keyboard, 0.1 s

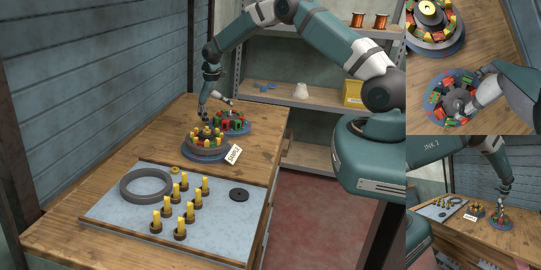R 76 503 1173, 60 80 5, -80 60 -7, 96, tips 16 -12 123, 21 104 125, 4 107 125. Base. Camera 571, 1 46 89, 100 -3 0

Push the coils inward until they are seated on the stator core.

> d3 s3 q5
